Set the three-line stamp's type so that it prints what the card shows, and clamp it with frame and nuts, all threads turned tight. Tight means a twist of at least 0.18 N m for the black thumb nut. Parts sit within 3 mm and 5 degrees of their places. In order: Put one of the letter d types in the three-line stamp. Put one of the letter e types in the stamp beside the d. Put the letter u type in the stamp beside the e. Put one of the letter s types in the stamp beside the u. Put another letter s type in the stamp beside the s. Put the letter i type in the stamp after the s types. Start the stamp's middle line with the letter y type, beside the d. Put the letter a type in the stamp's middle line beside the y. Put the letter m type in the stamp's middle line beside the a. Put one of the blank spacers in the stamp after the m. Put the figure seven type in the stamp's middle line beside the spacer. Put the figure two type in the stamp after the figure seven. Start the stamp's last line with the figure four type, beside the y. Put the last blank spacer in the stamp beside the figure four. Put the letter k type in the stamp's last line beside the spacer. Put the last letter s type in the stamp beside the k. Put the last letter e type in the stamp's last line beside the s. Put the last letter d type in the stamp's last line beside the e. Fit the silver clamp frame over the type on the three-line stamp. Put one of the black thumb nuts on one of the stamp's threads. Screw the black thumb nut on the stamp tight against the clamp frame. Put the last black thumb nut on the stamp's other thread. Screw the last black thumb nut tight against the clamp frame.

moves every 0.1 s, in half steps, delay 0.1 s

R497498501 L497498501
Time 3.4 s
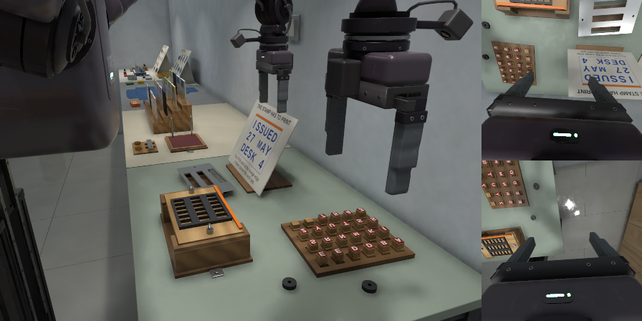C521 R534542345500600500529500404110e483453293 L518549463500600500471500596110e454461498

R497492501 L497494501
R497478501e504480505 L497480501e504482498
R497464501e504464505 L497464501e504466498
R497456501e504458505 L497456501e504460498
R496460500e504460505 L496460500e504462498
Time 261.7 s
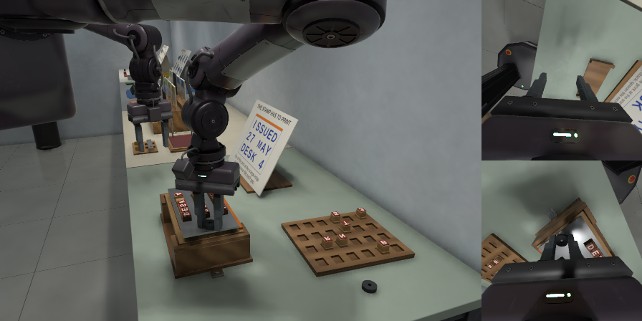C521 R484594399500600500406500535023e522494344 L437583488500600500584500554060e371488509

R500500500500606500500
R500500500500604500500
R500500500500604500500e499504502
R500500500500604500500
R500500500500602500500
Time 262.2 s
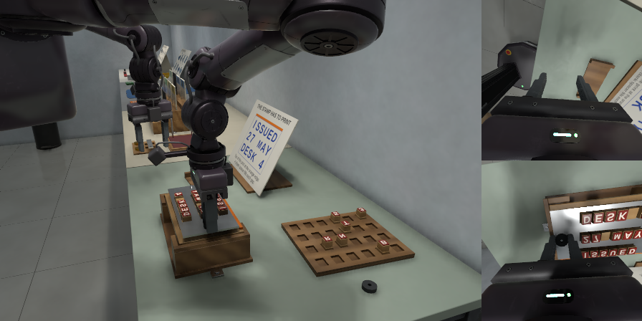C521 R484594399500600500479500598023e522496343 L437583488500600500584500554060e371488509

R500500500500590500500
R500500500500574500500
R500500500500568500500
R500500500500566500500
R500500500500566500500e501498504
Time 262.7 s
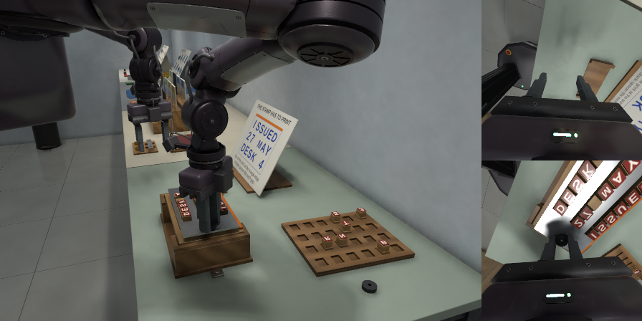C521 R484594399500600500553500585023e521499342 L437583488500600500584500554060e371488509

R501500498500568500500
R501500498500568500500
R498500499500568500500
R498500499500568500500
R500500500500568500500
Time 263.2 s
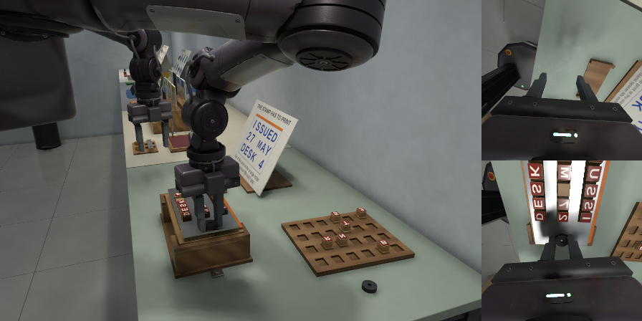C521 R484594399500600500593500538024e521500341 L437583488500600500584500554060e371488509

R501500498500570500500
R501500498500570500504
R501500498500570500500e499500502
R501500498500570500500
R499500497500568500500
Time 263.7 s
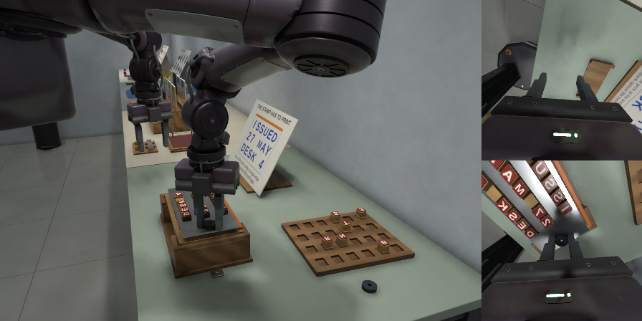C521 R484594399500600500597500475025e521501341 L437583488500600500584500554060e371488509

R499500497500562500500
R499500497500538500504
R500500500500516500504
hold
hold
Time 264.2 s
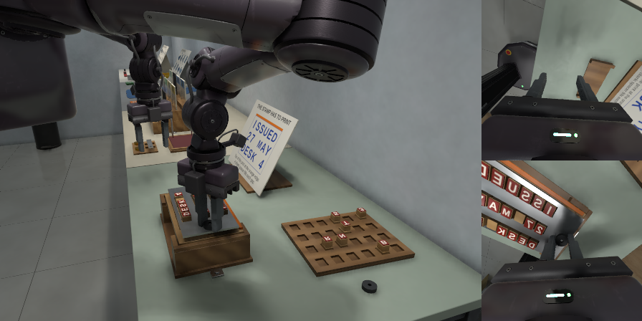C521 R484594399500600500582500443024e521502340 L437583488500600500584500554060e371488509

hold
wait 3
R500500500501502498524
hold
R497500497500500500500
hold
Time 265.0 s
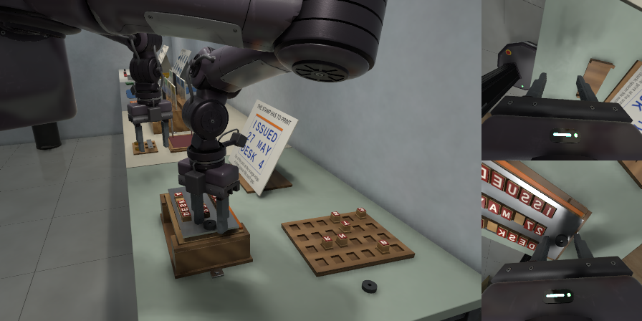C521 R484594400500600500581500442048e521502340 L437583488500600500584500554060e371488509

L492498504500498500500
L486498512500496500500
R499494497 L473498525500490500500
R499482497e502484507 L458500539500480500500
R503470499e505470504 L448500553500470500500
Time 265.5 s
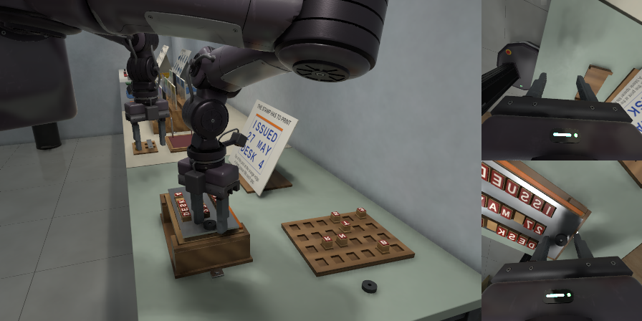C521 R484593399500600500581500442048e521502340 L433583492500600500581500559060e367488508

R509460497e503460497 L441498561501466498500
R530462491e501454477 L442498557501468498500
R557474480500498500500e491464455 L452500548500472500500
R582492473500496500500 L464500535501480503500
R602506467500494500500 L476498522
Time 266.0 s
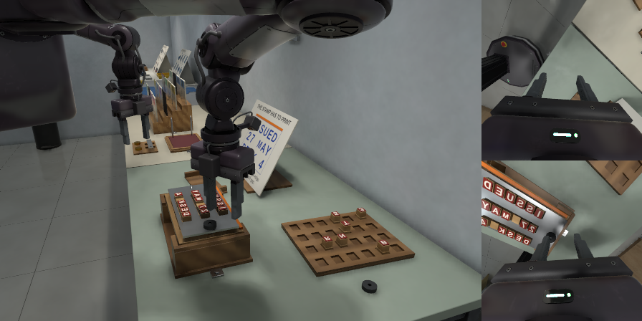C521 R493584397500600500582500443048e520492334 L418583507500600500561500580060e350489506

R612514464500492500500 L486498510500498500500
R614516464500492500500
R611516465501494498500
R609516465499494497500
R609516465499494497500
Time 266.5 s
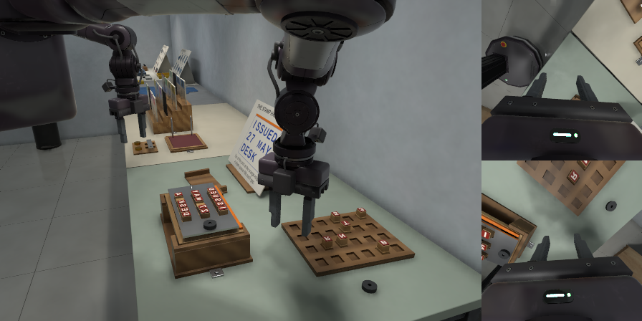C521 R524589387500600500585500448048e515492320 L416583509500600500559500581060e347489505

R607516466501494498500e506494508
R599518470501494498500e505500516
R585522474501494498500
R563530478
R542534486
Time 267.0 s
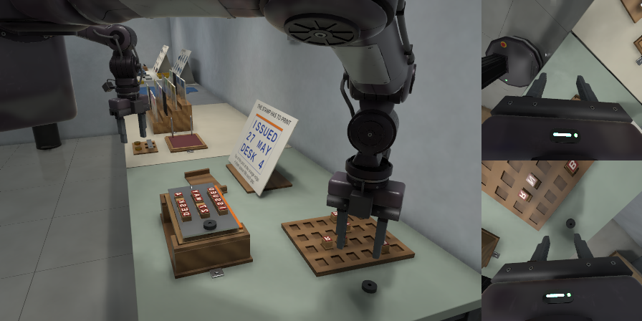C521 R551595379500600500588500453048e516493321 L416583509500600500559500581060e347489505

R521534494
R507526498
R499514497
R496504499
R496500499
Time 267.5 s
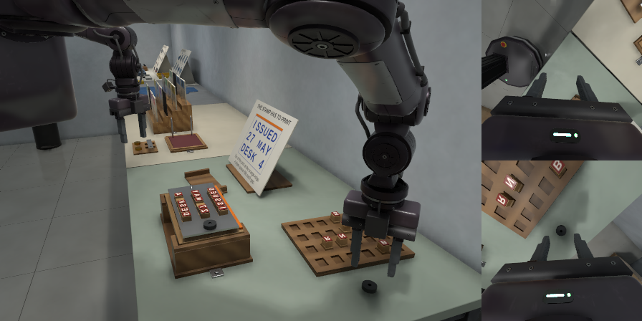C521 R556602378501600500588500453048e518495325 L416583509500600500559500581060e347489505

hold
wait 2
R498514499
R499528502499498502500
R499538502
R499538502500500500500
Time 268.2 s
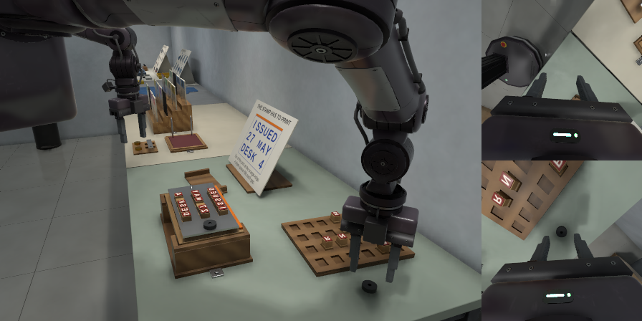C521 R556605378500600500589500453048e518497327 L416583509500600500559500581060e347489505

R498530499
R498520499
R498510499
hold
hold
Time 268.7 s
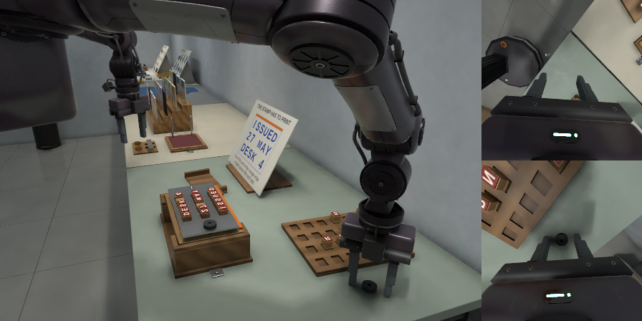C521 R556613378500600500589500453048e519500330 L416583509500600500559500581060e347489505

hold
hold
hold
R498496499
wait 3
R498498499500500500460
R498498499500500500460
R498498499500500500460
hold
hold
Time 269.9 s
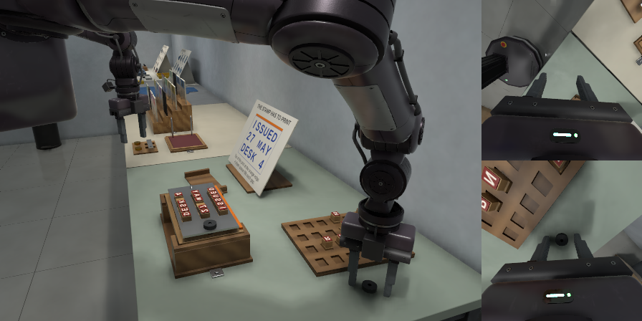C521 R556613378500600500589500453048e519500330 L416583509500600500559500581060e347489505

R498500499500500500462
hold
hold
R498492499
R498480499
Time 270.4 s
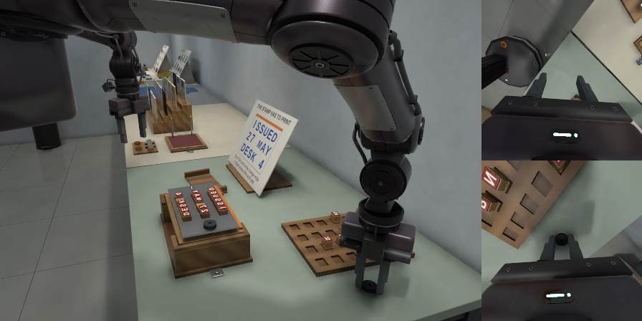C521 R556613378500600500589500453025e519500330 L416583509500600500559500581060e347489505

R495464503500498500500
R485448508500496500500
R469444520500478500500
R452452533500446500500e501476498
R445464542500420500500e507480513
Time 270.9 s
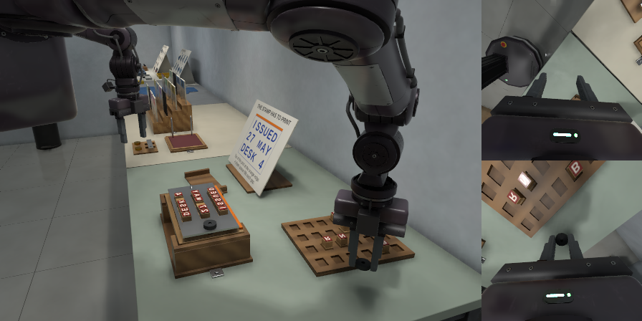C521 R551601382500600500594500466025e518496326 L416583509500600500559500581060e347489505

R446476540500408500500e507486517
R447484536500404500500
R449486536500402500500
R447486536500400500500
R448486538500400500500
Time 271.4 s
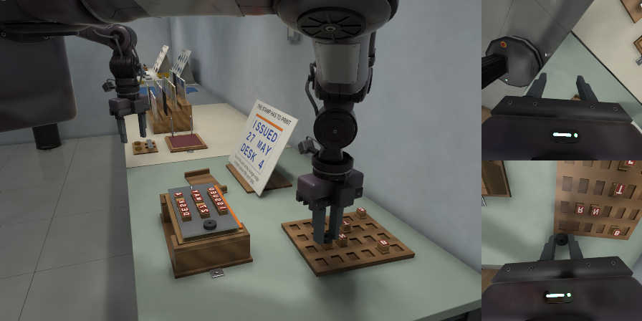C521 R537596393500600500585500553025e519492329 L416583509500600500559500581060e347489505

R449486536499402502500e510486535
R447486536499402502500e510484536
R449486536500402500500e508486540
R449488536500402500500e508484540
R449488536502400501500 L498498499
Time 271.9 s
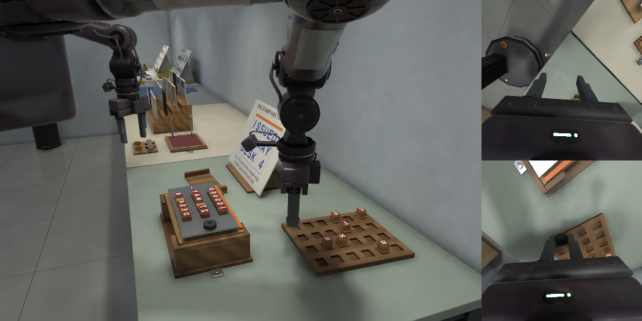C521 R523592403500600499506501600025e521489337 L416583509500600500559500581060e347489505

R447486536502400501500
R449486536500402500500
R449486536500402500500e502482553
R449486536502402501500e499478556
R449486536502400501500
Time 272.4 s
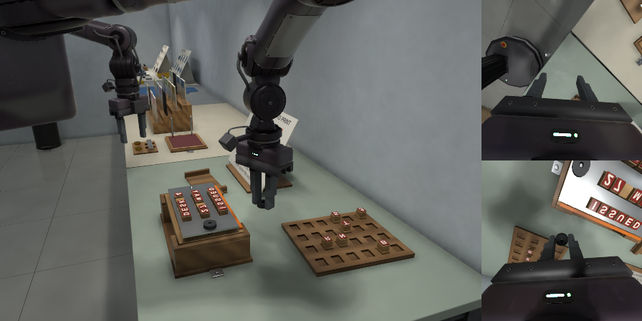C521 R509589414500600500422500563025e522484349 L416583510500600500559500581060e347489505

R449488536500400500500
R449488535500402500500
R449486535499402502500
R449486536499400502500e485478560
R449486536502400501500e481472561
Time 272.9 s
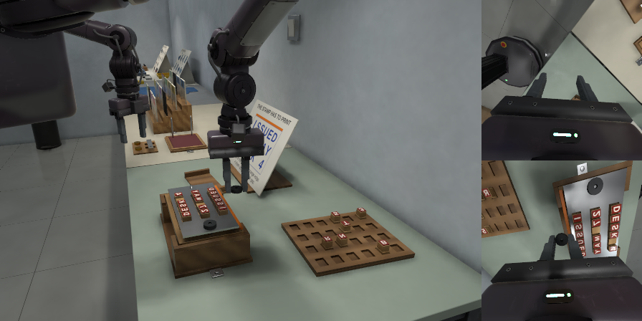C521 R495585424500600499404500472025e521479364 L416583510500600500559500581060e347488505

R449486535502402501500
R449486535500402500500
R449488535500402500500
R449488536502410501500
R444492539502422501500
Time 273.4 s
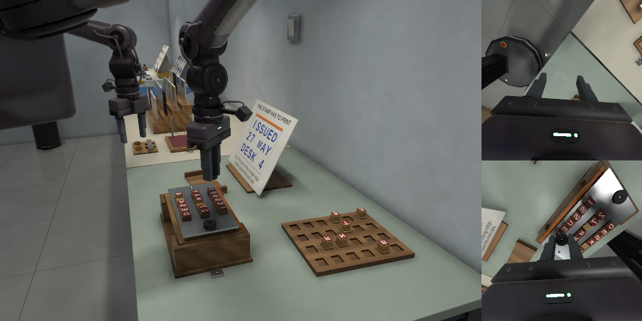C521 R481582435500600500466500406025e515473381 L416583510500600500559500581060e347489505

R446498538500444500500
R452510533500470500500
R466518523
R485522508e487512523
R498518499
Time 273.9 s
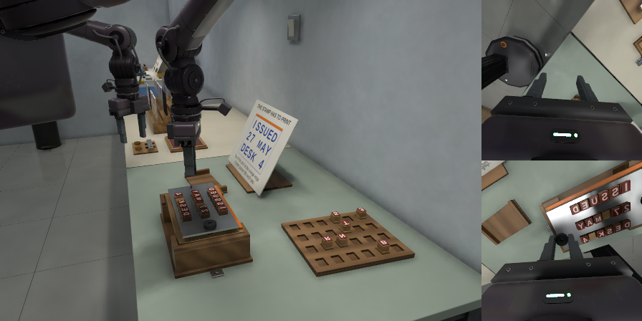C521 R469584444500600500501500400025e507473395 L416584510500600500559500581060e347489505

R501512498500500500500
R499508497
R499506497
R499504497
R501502496
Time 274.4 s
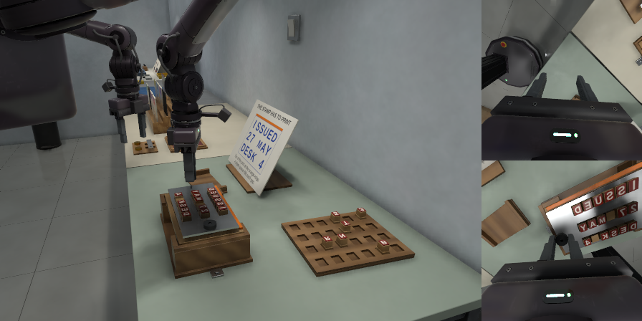C521 R469588444500600500501500400025e506474397 L416583510500600500559500581060e347489505

R501500496
hold
R499500497
hold
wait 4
R502500494
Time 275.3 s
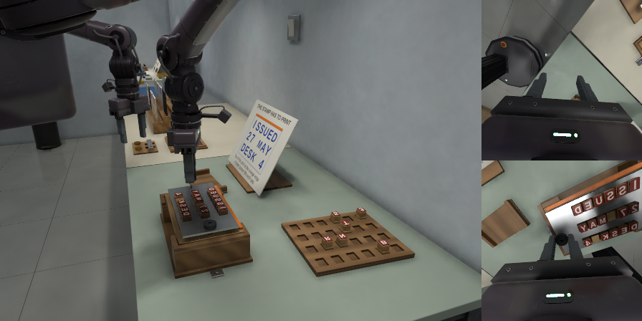C521 R469588444500600500501500400025e506475397 L416583510500600500559500581060e347489505

hold
hold
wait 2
R499504496
R499508496
R499510496
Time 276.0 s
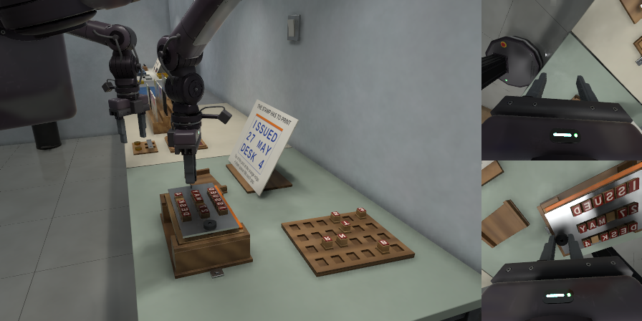C521 R469589444500600500501500400025e506475397 L416583510500600500559500581060e347489505

R501508496
R501508496
R499508497
R499508497
R499498497
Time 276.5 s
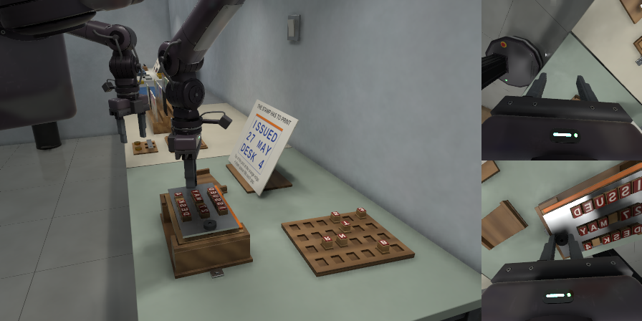C521 R469591443500600500501500400025e506477397 L416583510500600500559500581060e347489505

hold
R501500498
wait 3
R499498497
R499496497
hold
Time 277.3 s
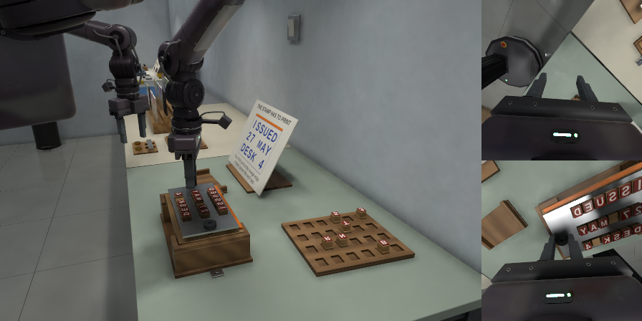C521 R469591443500600500501500400025e506477397 L416583510500600500559500581060e347489505

R498498499
R498502499
R499506497
hold
hold
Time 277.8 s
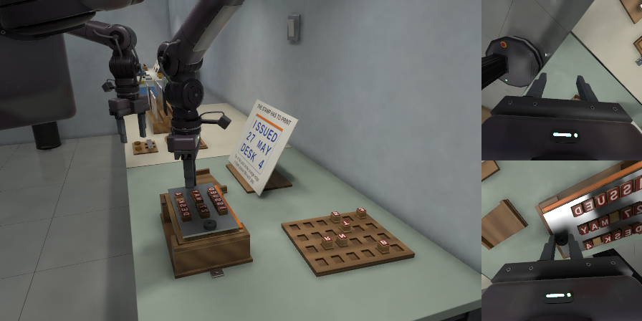C521 R468592444500600500501500400025e506477398 L416583510500600500559500581060e347489505

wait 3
R501498498
R501500498
hold
R501502498
hold
hold
R501502498500548500500
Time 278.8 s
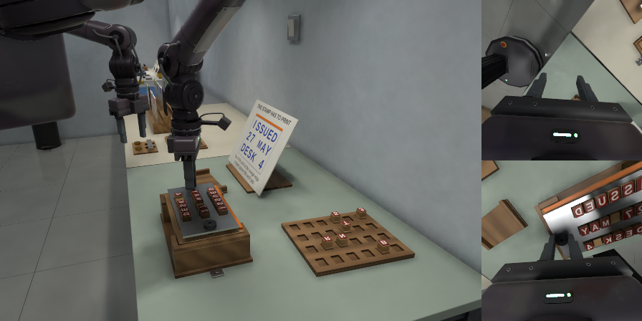C521 R468592444500600500501500400025e506477398 L416583510500600500559500581060e347489505

R501502498500596500500
R501502498500614500500
R501502498500618500500
R501502498500616500500
R501502498500610500500
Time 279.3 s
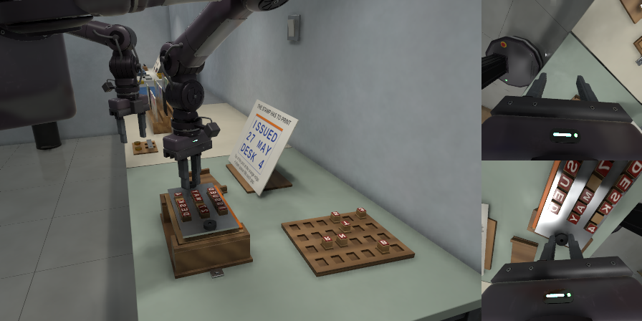C521 R468592444500600500429500429025e509485395 L416583510500600500559500581060e347489505

R501502498500584500500
R501502498500556500500
R501502498500542500500e501508503
R501502498500540500500
R501502498500540500500
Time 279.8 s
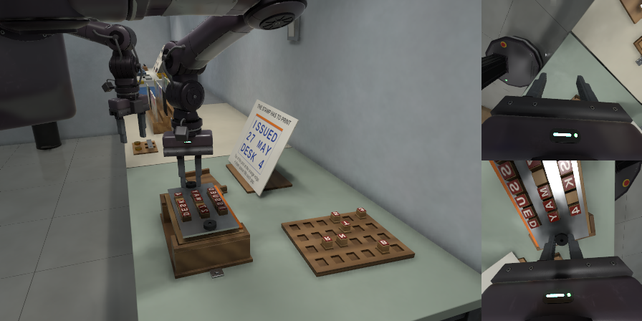C521 R469592444500600500400500492025e511490393 L416583510500600500559500581060e347489505

R501502498500540500500
R501502498500540500500
R501502498500538500500
R501502498500538500500
R501502498500540500500
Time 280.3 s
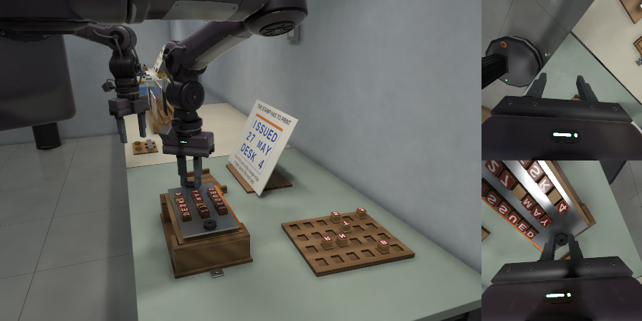C521 R469592444500600500404500529025e511493392 L416583510500600500559500581060e347489505

R501502498500540500500
R501502498500540500500
R501502498500538500500
R501502498500538500500
R501502498500540500500e496500505
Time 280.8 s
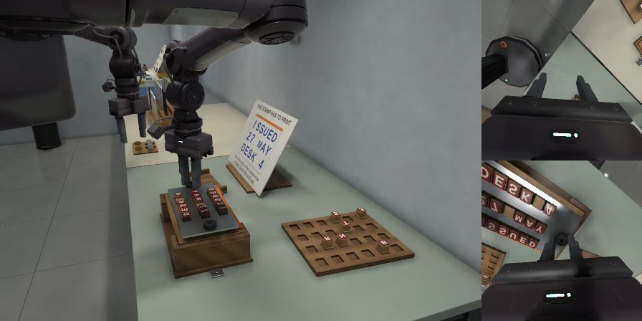C521 R469592444500600500421500561025e512496391 L416583510500600500559500581060e347489505

R499502497500540500500e495488509
R499502497500540500500
R499502497500544500500e496504505
R501502498500570500500
R501502498500600500500e496502505
